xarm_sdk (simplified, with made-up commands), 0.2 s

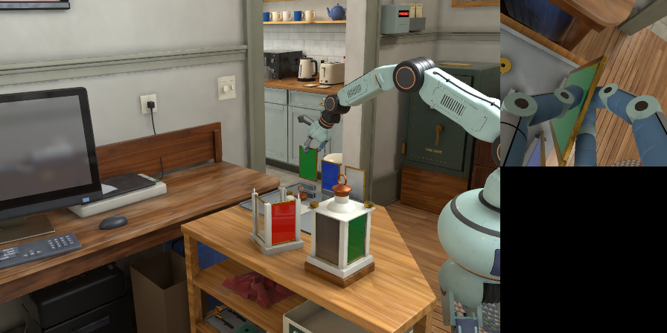R -617 -541 170, -40 -41 -82, -72 69 1, 0, tips 0 -8 145, 5 5 145, -4 5 145. Base. Camera 1260 -651 693, -95 -6 -30, -6 100 -3
arm.set_servo_cartesian([-616.7, -541.3, 170.4, 179.5, -35.1, -133.7])
arm.set_gripper_position(0)
arm.move_thumb(0.0, -8.1, 145.1)
arm.move_index(5.3, 4.8, 144.6)
arm.move_middle(-3.9, 5.0, 145.2)
base.move(0.0, 0.0, 0.0)

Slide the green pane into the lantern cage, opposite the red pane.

arm.set_servo_cartesian([-595.8, -548.4, 200.2, 178.9, -33.6, -129.8])
arm.set_gripper_position(344)
arm.move_thumb(0.0, 28.9, 112.2)
arm.move_index(-35.0, -19.5, 91.8)
arm.move_middle(35.5, -20.6, 90.6)
base.move(0.0, 0.2, 0.0)
